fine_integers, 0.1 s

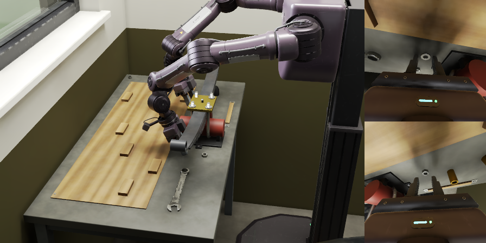R 471 -163 50, -42 11 -90, -26 -97 0, 33. L 458 115 11, -43 -4 -90, 11 -99 0, 36. Base. Camera 153 1669 988, 17 -86 -48, -98 -19 -1
47111,-16257,4985,-29792,3887,6864,3278,45777,11526,1115,30364,1604,-6947,3603,0,0,0

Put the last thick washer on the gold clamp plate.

47140,-16283,4975,-29800,3892,6869,3278,45746,11462,926,30364,1595,-6955,25,-14,2,1
